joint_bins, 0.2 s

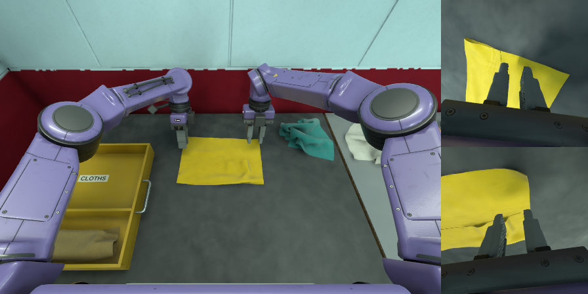R joints 103 13 50 60 102 95 5, 563 -120 72, -28 0 -96, 0 -100 0, 28. L joints 94 10 56 47 -15 -110 -27, 560 133 52, -42 1 -91, 91 -2 -42, 21. Torso joints 733. Base. Head 0 54. Camera 123 0 639, 58 0 -81, 0 -100 0

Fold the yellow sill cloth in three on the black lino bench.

129 128 128 129 127 121 132 77 130 130 130 133 117 138 116 56 128 128 128 128 128 128
